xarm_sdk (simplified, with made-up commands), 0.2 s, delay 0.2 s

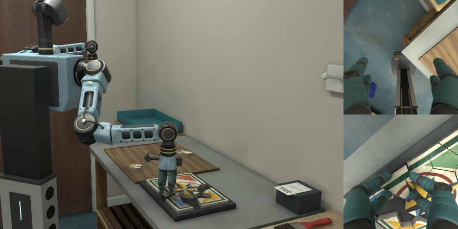R -47 -598 56, 0 0 -100, 98 18 1, 30, tips 19 -24 131, 19 22 131, -19 24 130, -19 -24 130. L 511 54 326, 0 0 -100, 0 -100 0, 112, tips 19 66 131, 19 -66 131, -19 -66 131, -19 66 131. Base. Camera -1296 -1051 636, 92 33 -22, 34 -94 2
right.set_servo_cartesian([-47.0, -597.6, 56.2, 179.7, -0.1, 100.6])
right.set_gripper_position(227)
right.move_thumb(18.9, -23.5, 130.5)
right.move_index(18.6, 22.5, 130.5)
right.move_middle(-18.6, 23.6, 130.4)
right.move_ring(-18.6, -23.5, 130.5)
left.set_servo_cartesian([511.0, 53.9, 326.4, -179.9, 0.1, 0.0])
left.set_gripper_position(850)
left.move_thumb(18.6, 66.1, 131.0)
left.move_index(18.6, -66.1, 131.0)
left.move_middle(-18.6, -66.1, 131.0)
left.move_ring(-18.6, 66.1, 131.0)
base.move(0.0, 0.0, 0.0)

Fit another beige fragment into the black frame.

right.set_servo_cartesian([-48.8, -597.5, 55.1, 179.8, 0.1, 99.5])
right.set_gripper_position(116)
right.move_thumb(18.2, -14.5, 128.4)
right.move_index(18.6, 9.3, 126.1)
right.move_middle(-18.6, 9.1, 125.7)
right.move_ring(-18.6, -10.2, 126.2)
left.set_servo_cartesian([510.9, 54.0, 326.4, -179.9, 0.0, 0.0])
base.move(0.1, -0.1, 0.0)
